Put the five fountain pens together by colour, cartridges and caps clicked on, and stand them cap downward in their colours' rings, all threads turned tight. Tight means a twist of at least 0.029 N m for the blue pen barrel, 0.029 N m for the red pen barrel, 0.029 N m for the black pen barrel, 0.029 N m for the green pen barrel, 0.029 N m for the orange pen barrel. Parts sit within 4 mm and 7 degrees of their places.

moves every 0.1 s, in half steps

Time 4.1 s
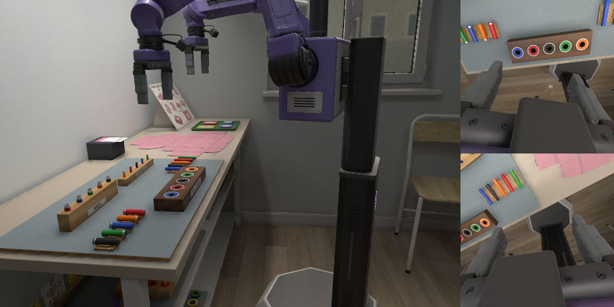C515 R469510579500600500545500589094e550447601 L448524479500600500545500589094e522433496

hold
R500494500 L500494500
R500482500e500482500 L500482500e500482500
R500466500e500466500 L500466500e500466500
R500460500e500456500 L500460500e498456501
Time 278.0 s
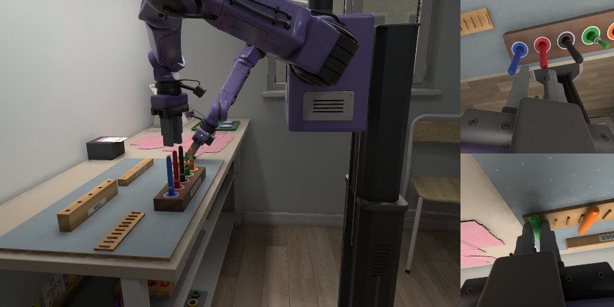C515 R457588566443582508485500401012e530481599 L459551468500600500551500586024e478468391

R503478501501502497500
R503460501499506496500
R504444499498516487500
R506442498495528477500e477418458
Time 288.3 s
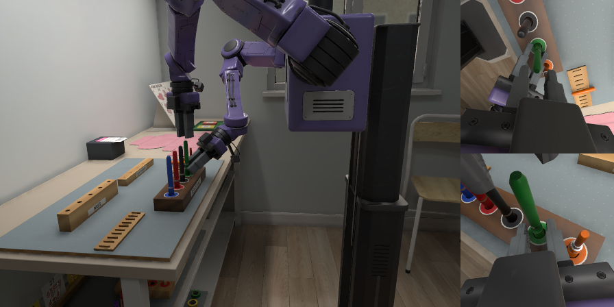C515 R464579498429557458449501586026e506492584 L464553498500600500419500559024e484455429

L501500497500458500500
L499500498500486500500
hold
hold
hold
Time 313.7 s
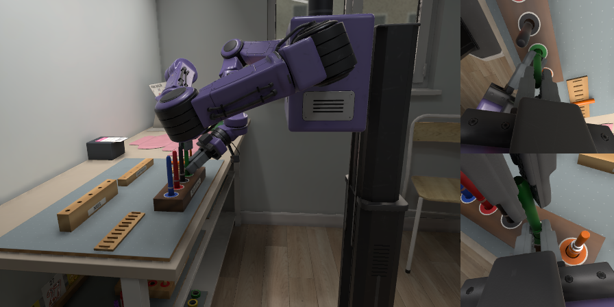C515 R464579498429557458450500586014e505492583 L464562498500600500419500559012e474524416

hold
hold
R500500500500500500512 L500500500500500500513
hold
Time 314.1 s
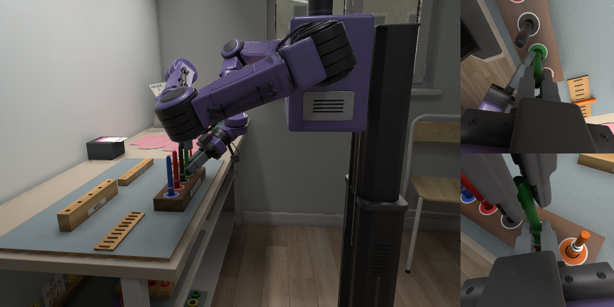C515 R464579498429557458450500586014e505492583 L464562498501600500420500560024e474524416

hold
hold
R509492503 L500490500500490500500
R521476510 L500472500500476500500
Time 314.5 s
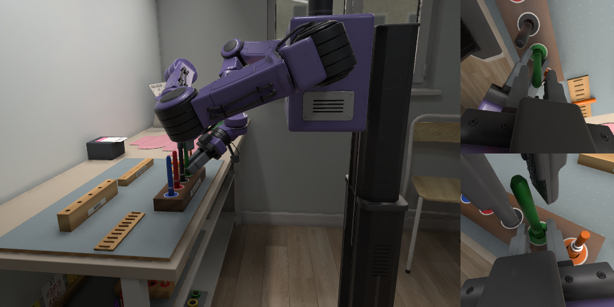C515 R464579498429557458450500586026e506492584 L464562498501600500419500559024e474523416

R526470514e514464510 L500466500500470500500e490472499
R519476511e496450486 L502474499500476500500
R511490505e472442454
Re460434435
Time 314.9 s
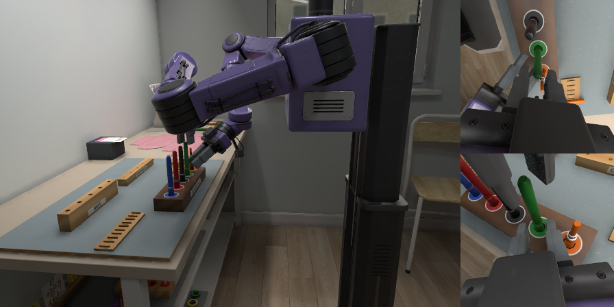C515 R467575500429557458449501586026e506485583 L464558498500600500412500547024e473520416

Re458434422
Re461436416 L500500500
Re465438408
R503488501503496498500e483430423 L499488496500494500500
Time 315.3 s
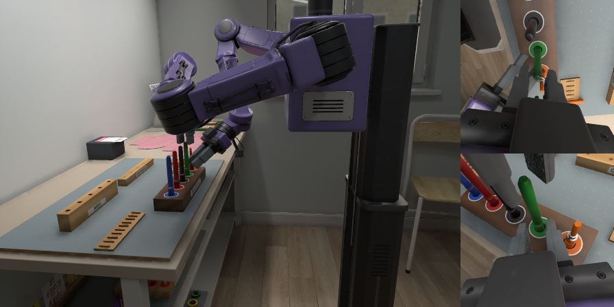C515 R467575500429557458449501586026e499475569 L464558498501600500412500547024e473520416

R507464503507486493500e517414457 L498466482500478500500
R511442505510476486500e553398496 L492452459500462500500
R510430508512466482500 L491456429500452500500
R509432513516460480500 L489474414500450500500
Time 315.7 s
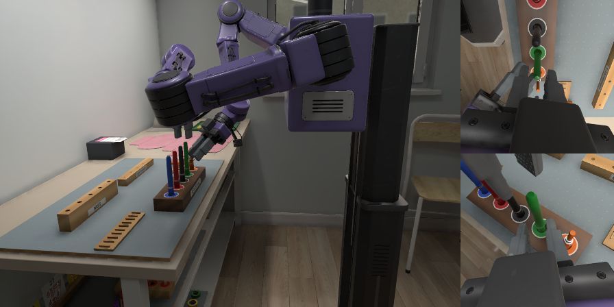C515 R469568500438563454440500580026e505459565 L463552493500600501405500531024e471514411

R503438519518458481500 L489494421499448498500e503482424
R499446527520458480500 L491504446499436498500e504486447
R495454537521458481500 L494508473499412498500e500476474
R491462549522458483500 L497504492497388499500e496462486
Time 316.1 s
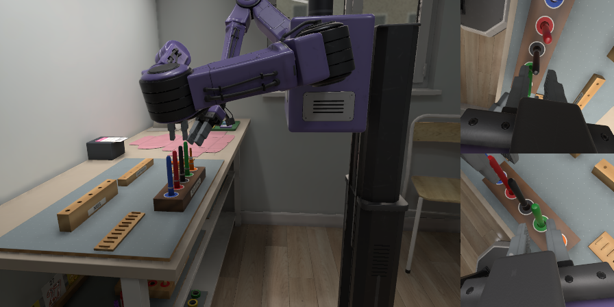C515 R469558504457574448423500564026e520449572 L461551482500600501400500496024e472511400

R488472558523456485500 L500500500497374499500e494456492
R486480567524458486500 L501500502499368498500
R482488574524458486500 L500500500500368500500e496456498
R481496580524458489500 L499500498500366500500
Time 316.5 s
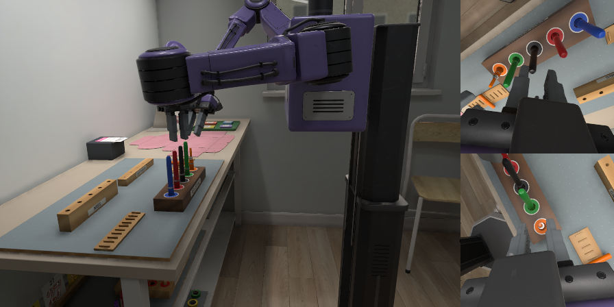C515 R467554515476584451410500543026e527452582 L461551482500600500429500430024e471503399

R479502584525458491500 L499500498500366500500e498458494
R480508583526456492500 L500500500500366500500
R482512574527458494500 L500500500500368500500e499460503
R484514563527458494500 L500498500499368498500
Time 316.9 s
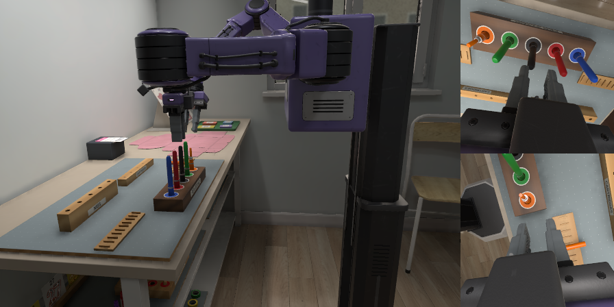C515 R463555528491591459402500520026e527457586 L461552482500600500498500400024e471496398

R488518554528458496500 L502500499499368498500e501462502
R489518545528458498500 L500500500499366498500
R492520542527458501500 L502500499500366500500e503458505
R491520537528458503500 L500498500500366500500
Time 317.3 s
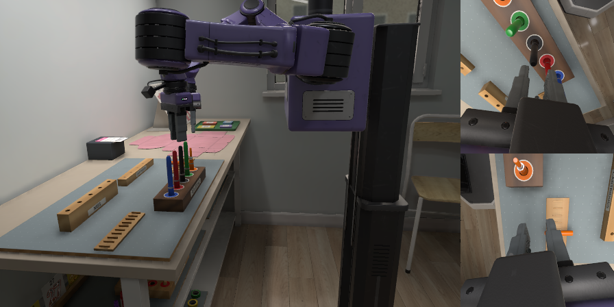C515 R461558537501596473400500495026e522457583 L461552482501600500568500427024e471488399

R493522533527458504500 L500498500500368500500e506456506
R493520529528458506500 L500498500500368500500
R493522526526458507500 L499500498499366498500e508456512
R492522524527458508500 L500500500499366498500e508458509
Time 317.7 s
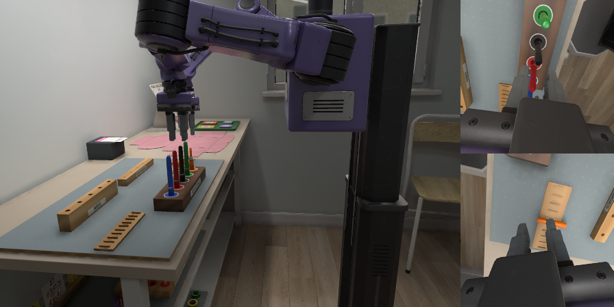C515 R460562542503599489404500471026e518457579 L461551482500600500600500494024e472480400

R494524523525458510500 L500500500499366498500
R493522519525458512500 L500498500500368500500e512454514
R492524517523458513500 L500498500498368501500
R492522517523458516500 L502498499500386500500e512460514
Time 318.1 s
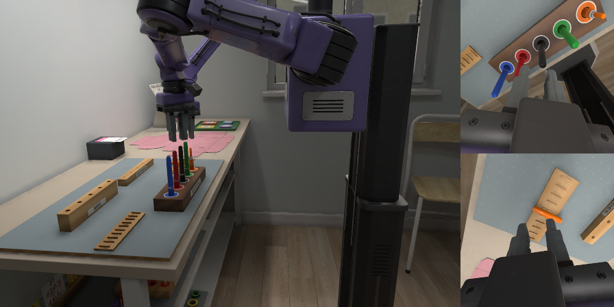C515 R459565545498600504414500449026e515455575 L461551482500600500576500565024e474473402

R493524514521458517500 L502500499500426500500
R492524513521458517500
R491524508519458518500 L500500500
R491522508518460519500e490492478
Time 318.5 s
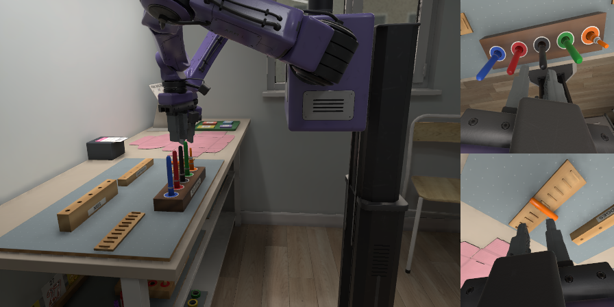C515 R457570548486598514429500429026e513454571 L461552482500600500551500586024e475470403

R493522507517458522500e491494479 L500500500500500500500
R493522507517460522500e492498484
R492524506515458523500
R492524503513458523500
